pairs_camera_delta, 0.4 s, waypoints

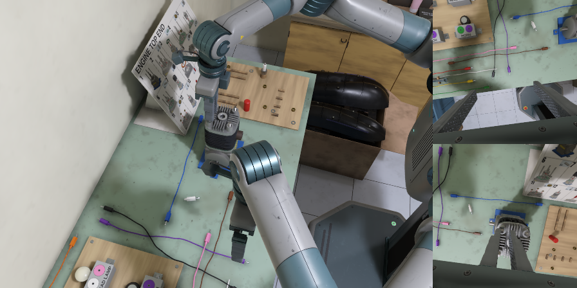R -15 -88 1123, -2 57 82, 28 -78 56, 19. L 64 184 879, 0 58 82, 28 -78 55, 128. Base. Camera 1924, 0 -58 -82

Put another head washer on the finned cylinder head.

R: position x=+57 y=-121 z=+89 rotation rx=+0.0 ry=-3.5 rz=-5.8 | L: position x=+1 y=-1 z=+0 | base forward=+0 left=+0 turn_left=+0.0
